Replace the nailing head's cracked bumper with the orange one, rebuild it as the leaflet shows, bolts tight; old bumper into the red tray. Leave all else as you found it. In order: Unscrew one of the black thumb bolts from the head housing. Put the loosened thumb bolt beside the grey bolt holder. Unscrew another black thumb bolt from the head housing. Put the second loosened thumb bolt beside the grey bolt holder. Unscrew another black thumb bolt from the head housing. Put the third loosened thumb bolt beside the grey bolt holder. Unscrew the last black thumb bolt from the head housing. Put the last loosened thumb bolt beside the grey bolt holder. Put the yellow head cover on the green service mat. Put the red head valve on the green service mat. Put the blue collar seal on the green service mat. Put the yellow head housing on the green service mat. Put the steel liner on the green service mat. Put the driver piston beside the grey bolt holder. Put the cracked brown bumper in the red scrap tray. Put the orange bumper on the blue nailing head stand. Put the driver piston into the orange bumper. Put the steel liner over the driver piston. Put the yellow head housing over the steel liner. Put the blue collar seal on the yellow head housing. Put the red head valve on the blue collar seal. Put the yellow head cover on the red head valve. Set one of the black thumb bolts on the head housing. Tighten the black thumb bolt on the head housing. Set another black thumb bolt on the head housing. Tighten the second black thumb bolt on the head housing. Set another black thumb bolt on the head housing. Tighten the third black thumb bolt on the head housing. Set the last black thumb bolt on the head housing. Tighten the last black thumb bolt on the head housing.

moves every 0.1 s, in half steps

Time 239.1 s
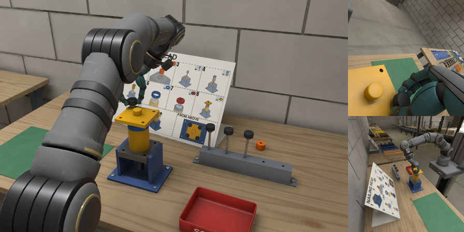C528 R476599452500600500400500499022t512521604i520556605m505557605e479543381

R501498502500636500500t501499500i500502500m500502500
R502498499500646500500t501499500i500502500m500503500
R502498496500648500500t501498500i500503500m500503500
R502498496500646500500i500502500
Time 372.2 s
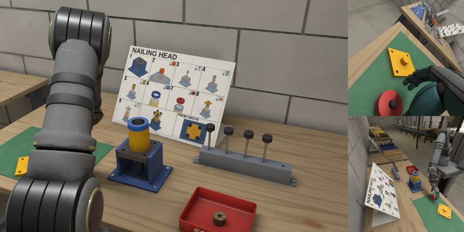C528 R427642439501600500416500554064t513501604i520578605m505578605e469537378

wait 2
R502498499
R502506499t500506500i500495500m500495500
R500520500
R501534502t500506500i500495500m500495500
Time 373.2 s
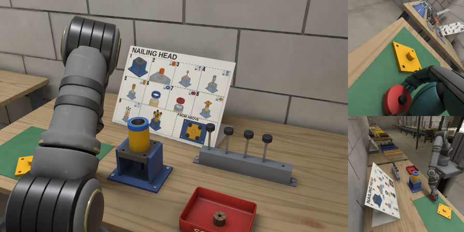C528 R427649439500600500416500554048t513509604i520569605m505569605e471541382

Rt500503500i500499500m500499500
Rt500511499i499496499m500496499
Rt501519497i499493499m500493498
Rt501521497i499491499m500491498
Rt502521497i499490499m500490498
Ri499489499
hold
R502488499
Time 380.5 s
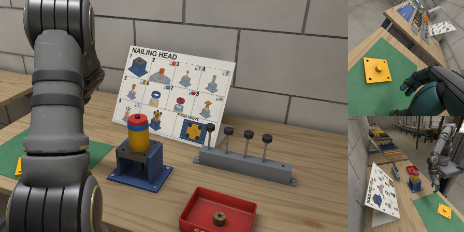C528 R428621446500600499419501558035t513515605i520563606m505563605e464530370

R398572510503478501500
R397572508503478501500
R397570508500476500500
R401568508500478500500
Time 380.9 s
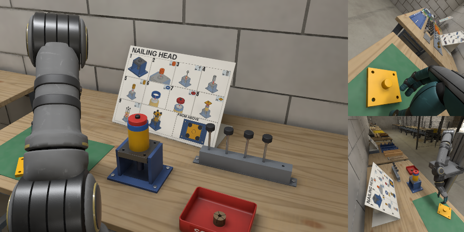C528 R409633448500600500412501547035t513515605i520563606m505563605e458540380

R420556508501482502500
R442542506501486502500
R469522503
hold
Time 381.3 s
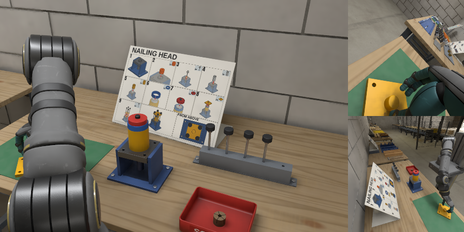C528 R398642449500600499407501538035t513515605i520563606m505563605e452549385

hold
hold
hold
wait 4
R503510501t500505500i500494500m500495500
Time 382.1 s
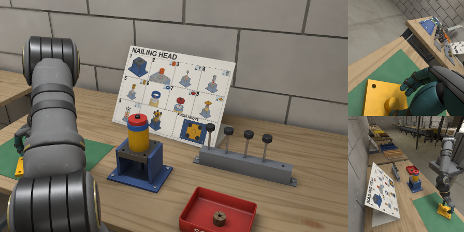C528 R397642449500600500407500538035t513516605i520563606m505563605e452549385

R503522501
R503532501t500505500i500494500m500495500
R500530500t500505500i500494500m500495500
R502520499t500505500i500494500m500495500
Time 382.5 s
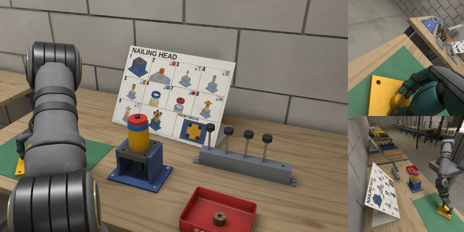C528 R397647449500600499407500538022t513522605i520555606m505557605e452552387

R503510501t500505500i500494500m500495500
R503502501t500500499i500497500m500495500
Rt500505499i500496499m500498499
Rt501513496i499493497m500495497
Rt502521493i498489496m500492496
Rt502523492i498488496m499491496
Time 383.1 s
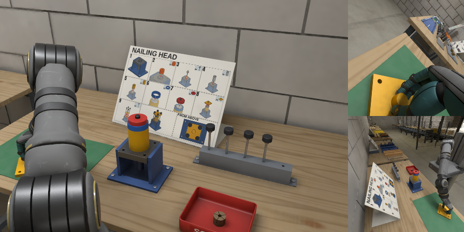C528 R397648449500600500407500538016t513524604i520553605m505553605e452553388

hold
hold
R504476500
R512452500500502500500e497466480
R536422497500508500500
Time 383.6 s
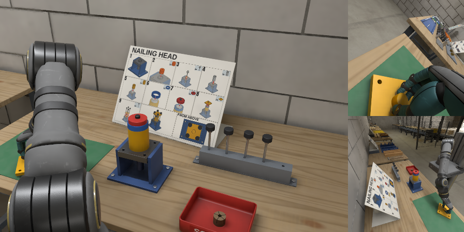C528 R398645449500600500408500538016t513525604i521552606m504553605e452551386

R564408493500514500500
R591404490500520500500
R607406490500524500500
R611410489500526500500
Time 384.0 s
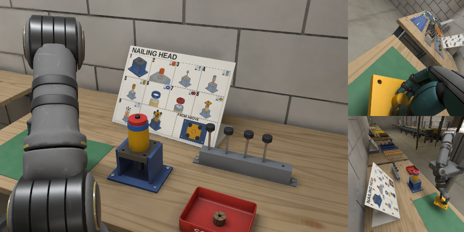C528 R411630448500600500412500547016t513525604i521552606m504553605e458538378

R613412488500526500500
R613412488500524500500
R613412488500524500500
R614412490499524498500
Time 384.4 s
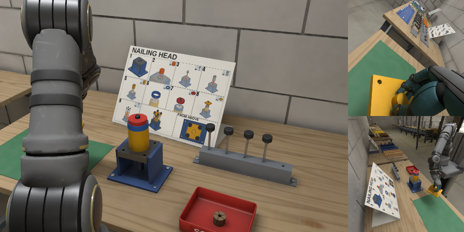C528 R430615446500600501420499560016t513525604i521552606m504553605e465527367

R616414489497526499500
R616416489497526499500
R620420488498526501500
R625436488500528500500
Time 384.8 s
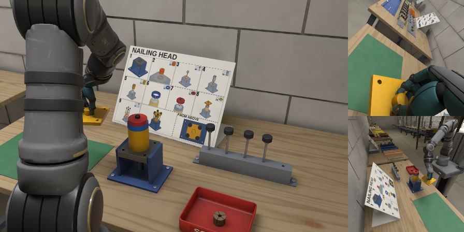C528 R449601445500600500430500572016t513525604i521552606m504553605e468522356

R632454488500530500500
R634476487500530500500
R629490488500528500500
R602506490499522498500
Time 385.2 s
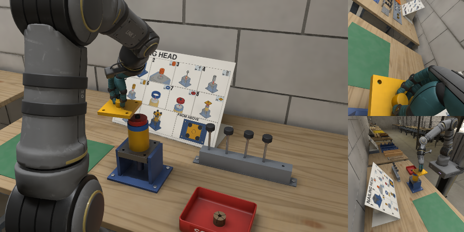C528 R472595442499600501444499583016t513525604i521552606m504553605e471520351

R568516493499516498500i497488495
R536516497
hold
hold
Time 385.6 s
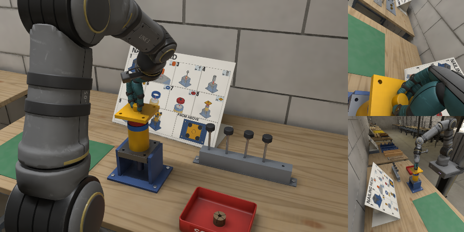C528 R481597442500600500450500586016t512524604i520552605m504553605e473520352

hold
hold
R500500500498502501500
R497502499497502502500
hold
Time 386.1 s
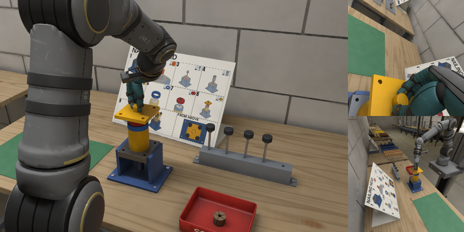C528 R480598441500600499451501587016t512524604i520552605m504553605e473520352

R500502500
R502504499
R502508499
R502512499
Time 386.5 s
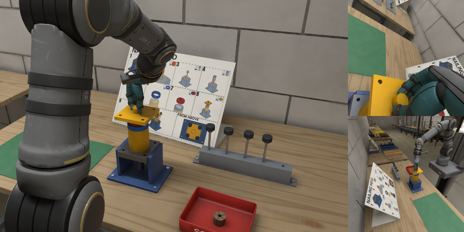C528 R480599441499600499450501587016t512524604i520552605m504553605e473521353

R502512499
R502510499
hold
hold
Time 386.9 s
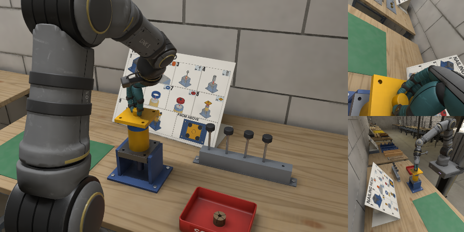C528 R480601441499600499450501587016t512524604i520552605m504553605e473521353

Rt503520493i498488496
R503502501t501510497i499494498m500496498
R503500501500498500500t500499500i500501500m500500501
Rm500501500
Rt500499500i500502500m500502500
Rt500498500i500502500m500502500
Rt500497500i500503500m500503500
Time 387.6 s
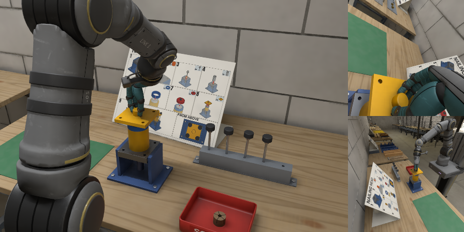C528 R480601441499600499450501586021t512522604i520555605m504556605e474521354

R500492500t500494500i500507500m500506500
R500482500t500495500i500506500m501505500
R500470500t500497500
R502466499
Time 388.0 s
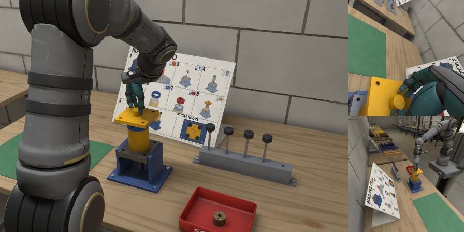C528 R480598441499600499450501586032t512517604i520562605m505561605e473521353

R503472501m500501500
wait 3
R500500500
hold
hold
